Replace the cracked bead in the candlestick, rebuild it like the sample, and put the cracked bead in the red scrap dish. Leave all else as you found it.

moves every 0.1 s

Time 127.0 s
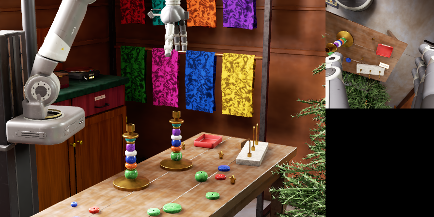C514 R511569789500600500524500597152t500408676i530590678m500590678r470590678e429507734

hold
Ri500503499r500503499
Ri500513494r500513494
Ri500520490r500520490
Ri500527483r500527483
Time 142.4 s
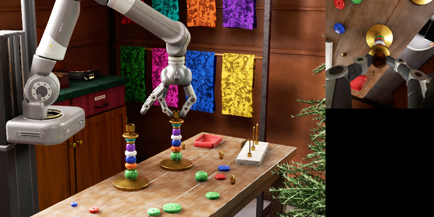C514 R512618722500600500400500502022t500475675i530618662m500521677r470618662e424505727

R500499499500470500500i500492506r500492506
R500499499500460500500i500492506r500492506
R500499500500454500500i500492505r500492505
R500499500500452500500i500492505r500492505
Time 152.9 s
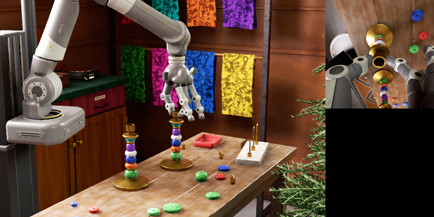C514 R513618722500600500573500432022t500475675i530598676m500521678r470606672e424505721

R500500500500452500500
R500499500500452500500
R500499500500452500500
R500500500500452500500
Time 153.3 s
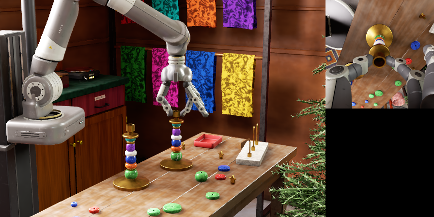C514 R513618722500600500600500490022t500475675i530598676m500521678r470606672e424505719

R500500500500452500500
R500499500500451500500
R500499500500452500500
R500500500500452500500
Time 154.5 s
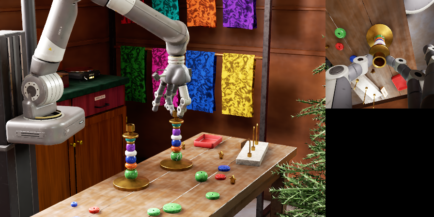C514 R513618722500600500437500578022t500475675i530598676m500521678r470606672e424506713

R500500499500462500500
R500499500500475500500
hold
hold
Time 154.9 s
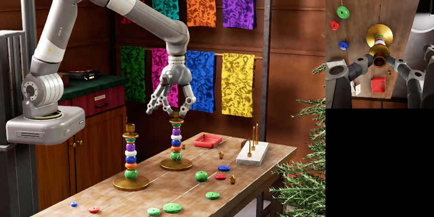C514 R512618722500600500413500548022t500475675i530598676m500521678r470606672e424506711

Rt500512496m500481493
R500500500500500500500t500505498m500491497r500501500
Rt500499500m500501500
Rt500498500m500502500
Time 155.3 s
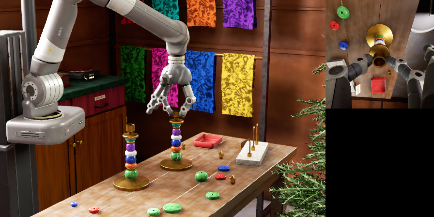C514 R512618722500600500413500549025t500474675i530598676m500523678r470606671e424506711

Rt500497500m500503500r500500501
Rt500496500m500503500r500500501
Rt500497500r500499501
Rt500499500i500511494m500503500r500508494
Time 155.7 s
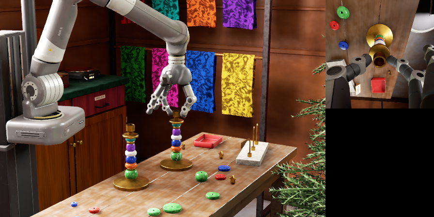C514 R513618722500600500413500549031t500471675i530598676m500525678r470605672e424506711

Ri500519488r500511493
R500500500500510500500i500518488m500502500r500511492
R500500500500525500500t500499500i500515489r500510492
R500499500500538500500i500509492r500508493
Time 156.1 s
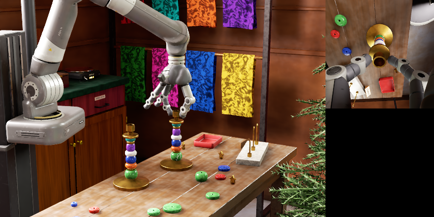C514 R513618722500600500423500564034t500470675i530618663m500528678r470617664e424506711

R500499500500546500500i500506495r500508493
R500500500500550500500i500505496r500505496
R500500500500551500500r500505496
R500500500500550500500i500502498
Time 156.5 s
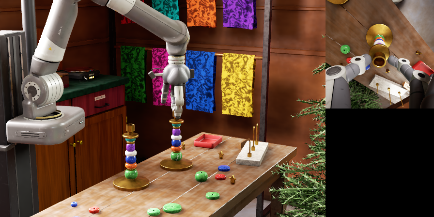C514 R513617723500600500496500600035t500470675i530625657m500528678r470623659e424505714

R500500500500550500500
R501500499500550500500r500502498
R501500499500551500500
R500500500500550500500
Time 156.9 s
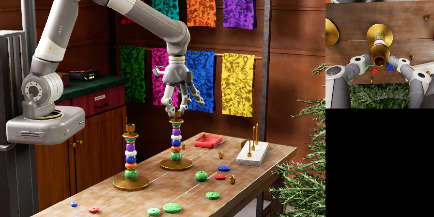C514 R513618722500600500568500574035t500470675i530624657m500528678r470623659e424505717

R500500500500549500500
R500500500500548500500r500503497
R500500499500548500500
R500499499500548500500
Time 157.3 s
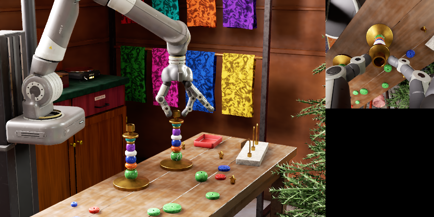C514 R513618722500600500600500508035t500470675i530624657m500528678r470622659e425505719

R500499500500548500500
R499500500500548499500
R499500500500548499500
R499500499501548500500
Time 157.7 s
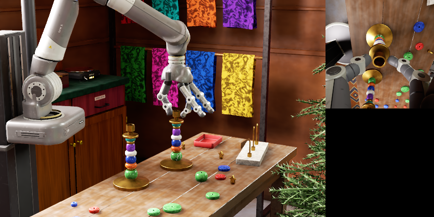C514 R513617722500600500584500446035t500470675i530624657m500528678r470622659e424505721

R500500499501548500500
R500500500500548500500
R500500500500548500500
R500500500500548500500
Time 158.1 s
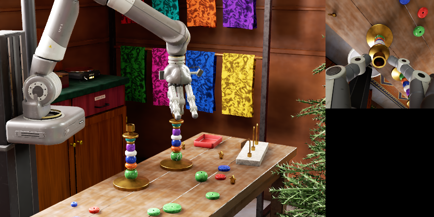C514 R513618722500600500516500401035t500470675i530624657m500528678r470622659e424505723

R499500500500548500500
R499500500500548500500
R499500500500548500500
R500500500500548500500
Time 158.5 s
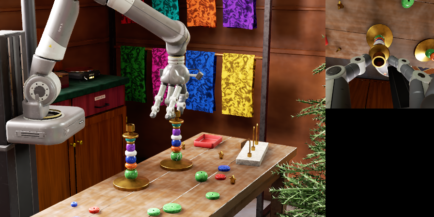C514 R512618722500600500445500417035t500470675i530624657m500528678r470622659e424505725

R500500500500548500500
R500500500500548500500
R500500501500548500500
R500500501500545500500
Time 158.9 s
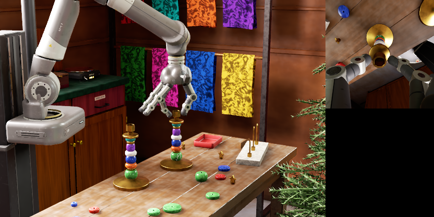C514 R513618722500600500403500476035t500470675i530624657m500528678r470622659e424505727

R499500500500539500500
R499500499500527500500
R500499500500512500500
hold
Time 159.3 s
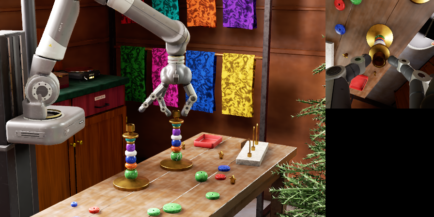C514 R512617722500600500400500509035t500470675i530624657m500528678r470622659e424505728

hold
Rt500504500m500495500r500502498
hold
Rt500504500m500495500
Rt500504501m500495500r500503497
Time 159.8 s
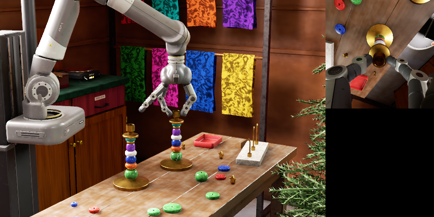C514 R512617722500600500400500508027t500473676i530624657m500523678r470621660e424505728

Rt500499500m500495500
Rt500502499m500495498r500503497
Rt500508497i500495505m500487495r500500499
Rt500514495i500493506m500480491r500496503
R500500499500492500500t500514495i500493506m500479491r500494505
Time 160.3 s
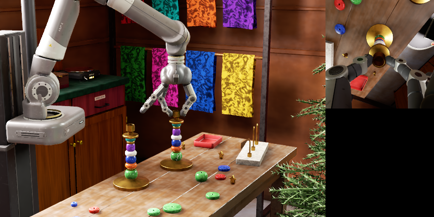C514 R512618722500600500400500506023t500475675i530619662m500521677r470615665e424505728

R500500499500478500500t500514496i500492506m500479492r500495504
R500500499500466500500i500492506r500496503
R500500499500457500500i500492506r500496502
R500500499500453500500i500492505r500497502
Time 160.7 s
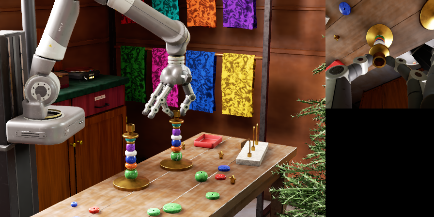C514 R512618722500600500408500461022t500475675i530611668m500521678r470610669e424505726

R500500499500452500500i500494504r500498501
R500500500500451500500i500496502r500495503
R500500500500452500500i500496502r500496503
R500500500500452500500r500496502
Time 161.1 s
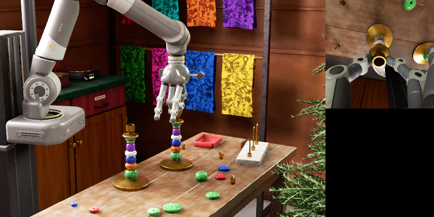C514 R513617722500600500459500409022t500475675i530604672m500521678r470606672e424505725

R501500500500452500500t500513495i500495502r500498501
R501500500500452500500i500495502r500500499
R500500500500451500500i500495502r500498501
R500500499500452500500i500495502r500496502
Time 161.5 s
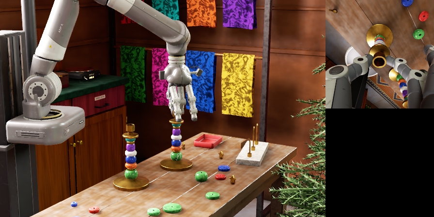C514 R513617722500600500541500409022t500475675i530597675m500521678r470603673e424505723

R500500500500452500500
R500500500500452500500
R500500500500452500500r500497501
R500500500500452500500
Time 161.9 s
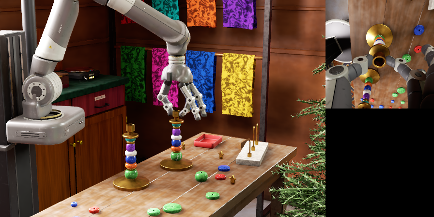C514 R513617722500600500592500460022t500475675i530595676m500521678r470598675e424505721

R500500500500452500500
R500500500500452500500r500497501
R500499500500452500500
R500500500500451500500e501500492
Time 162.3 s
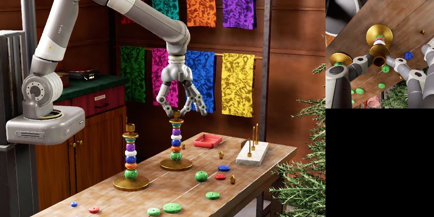C514 R513617722500600500594500533022t500475675i530595676m500521678r470595676e424505719

R500500500500452500500
R500499500500452500500
R500500500500452500500
R500500500500452500500
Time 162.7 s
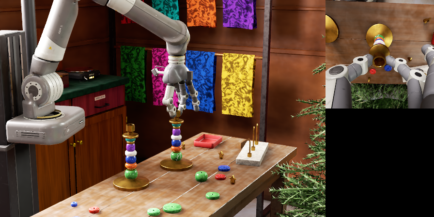C514 R513617722500600500547500588022t500475675i530595676m500521678r470595676e424505716

R499499500500451500500
R499500500499452500500
R500500500499452500500
R500500500500452500500
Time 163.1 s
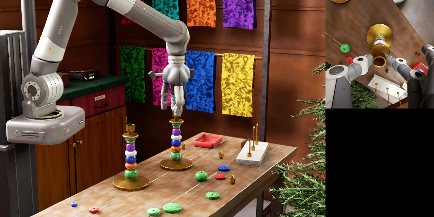C514 R513617722500600500474500597022t500475675i530595676m500521678r470595676e424505714

R499500500500451500500
R499499500500451500500
R500500499500456500500
R500500499500465500500
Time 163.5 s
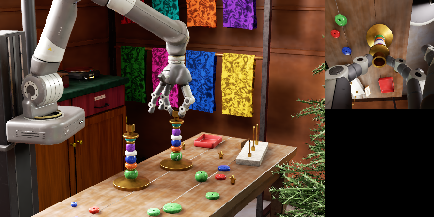C514 R512617722500600500422500563022t500475675i530595676m500521678r470595676e424505712

R500499500500480500500
hold
R500500500500499500500
hold
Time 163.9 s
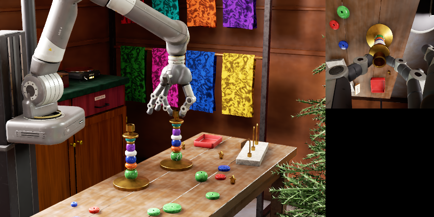C514 R512617722500600500412500548022t500475675i530595676m500521678r470595676e424506711

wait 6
Rt500507498m500489496
Rt500501500m500499500
Rt500498500m500501500
Rt500497500m500502500
Rt500496500m500503500
hold
Rt500499500i500505497m500504500r500505497
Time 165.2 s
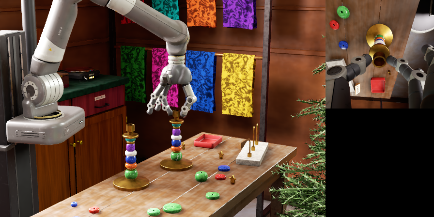C514 R512617722500600500412500548031t500471676i530595676m500525678r470595676e424506711

Ri500517491r500516491
R500500499500508500500i500520488r500517491
R500500500500522500500t500499500i500516490r500520487
R500500500500535500500i500512491r500515489
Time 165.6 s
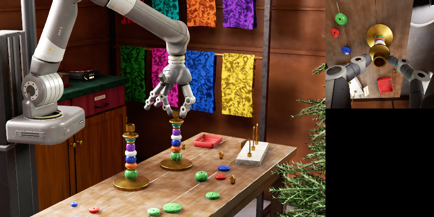C514 R513617722500600500425500567034t500470676i530615664m500528678r470616664e424506712

R500500500500545500500i500509494r500510492
R500500500500549500500i500507495r500506495
R500500500500549500500i500504497
R500500500500548500500
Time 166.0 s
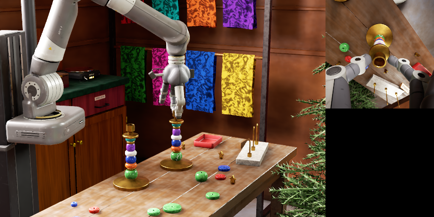C514 R513617722500600500490500600035t500470676i530624658m500528678r470624657e424505714

R500500500500548500500
R501500500500548500500
R500500500500548500500
R500500500500548500500
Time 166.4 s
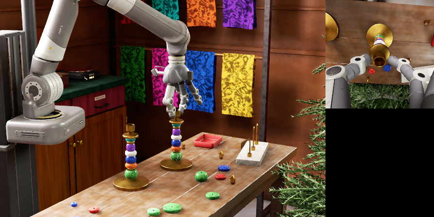C514 R513618722500600500560500580035t500470676i530624657m500528678r470624657e424505717

R500500499500548500500
R500500499500548500500
R500500500500548500500
R500499500500549500500
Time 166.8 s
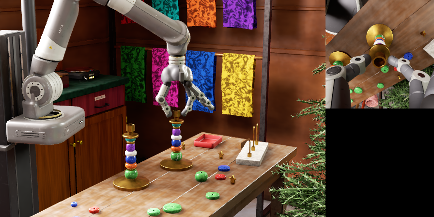C514 R513618722500600500598500518035t500470676i530624657m500528678r470624657e424505719

R500499500500548500500
R500500499500548500500
R500500499500548500500
R500500500500548499500
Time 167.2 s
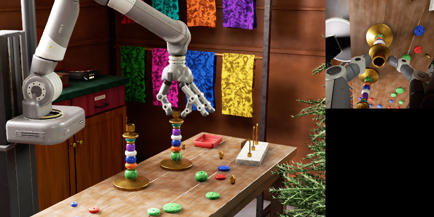C514 R513617722500600500584500446035t500470676i530624657m500528678r470624657e425505721

R500500500500548499500
R499500500500548500500
R499500499500548500500
R500500500500548500500
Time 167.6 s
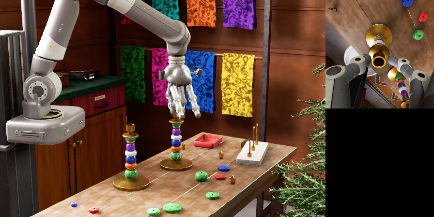C514 R513618722500600500534500406035t500470676i530624657m500528678r470624657e424505723

R500500500500548500500
R499500500500548500500
R499500500500548500500
R499500500500548500500
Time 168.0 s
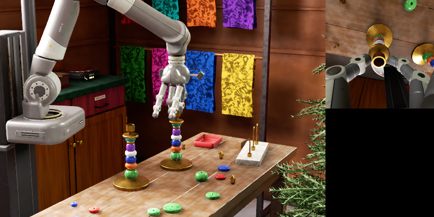C514 R512617722500600500453500412035t500470676i530624657m500528678r470624657e424505725

R500500500500548500500
R500500500500548500500
R500500500500548500500
R500500500500547500500
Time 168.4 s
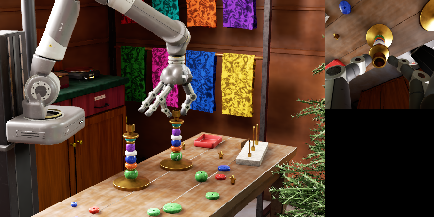C514 R512618722500600500406500467035t500470676i530624657m500528678r470624657e424505727

R500500500500542500500
R500500501500535500500
R500500501500520500500
R500500500499506500500
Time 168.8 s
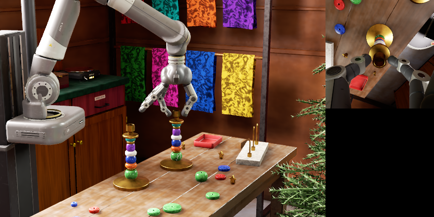C514 R513618722500600500400500509035t500470676i530624657m500528678r470624657e424505728

hold
Rt500504500m500496500
Rm500495500
Rt500504500m500495500
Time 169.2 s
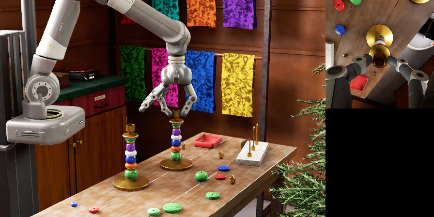C514 R513618722500600500400500509028t500473676i530624657m500524678r470624657e424505728

Rt500504500m500495500
Rt500504500m500499500
Rt500504499i500499500m500492497r500499501
Rt500509497i500496504m500484494r500493506
Rt500513495i500493506m500477491
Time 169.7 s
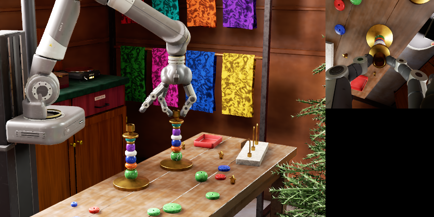C514 R513618722500600500400500508024t500475676i530622660m500522678r470621660e424505728

R500499499500498500500i500492506r500492506
R500499499500486500500t500514495i500492506r500492506
R500499499500472500500i500492506r500492506
R500499499500461500500i500492505r500492505
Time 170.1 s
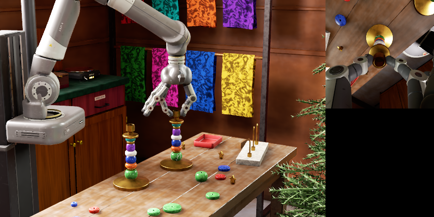C514 R513618722500600500402500479023t500475675i530612667m500521678r470611668e424505728

R500499499500455500500i500492505r500492505
R500499499501452500500i500492505r500492505
R500499499501451500500i500492505r500492505
R500499499500451500500i500493504r500492504
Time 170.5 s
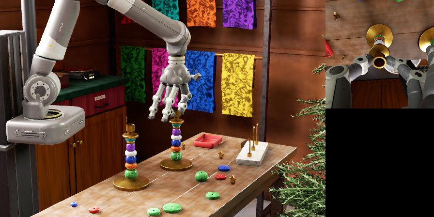C514 R513618722500600500442500418023t500475675i530601674m500521678r470601674e424505726

R500499499500452500500
R500499499500452500500
R500499499500451500500r500497501
R500499500500451500500
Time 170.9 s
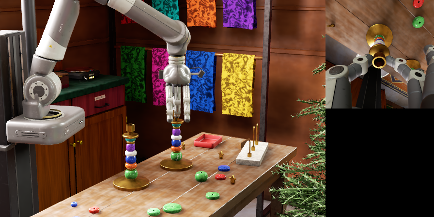C514 R513618722500600500514500401023t500475675i530599675m500521678r470596676e424505724

R500499500500452500500
R500499500500452500500
R500499500500451500500
R500499500501451500500e500501492
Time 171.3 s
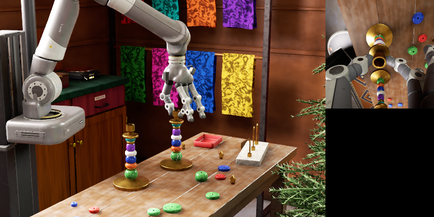C514 R513618722500600500578500437023t500475675i530599675m500521678r470595676e424505722

R500499500501452500500
R500499500500452500500
R500498500500451500500
R500498500500451500500
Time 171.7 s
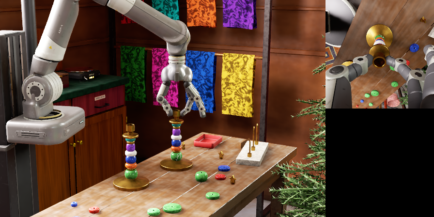C514 R513617722500600500600500497023t500475675i530599675m500521678r470595676e424505719

R500498500500452500500
R500498500500452500500
R500498500500451500500
R500497500500452500500
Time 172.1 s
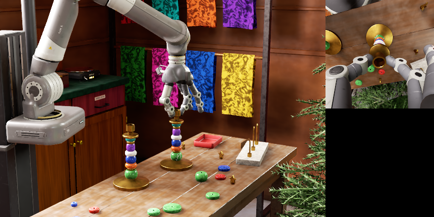C514 R513617722500600500568500573023t500475675i530599675m500521678r470595676e424505717

R500498500500458500500
R499500500500466500500
R499500500500481500500
hold
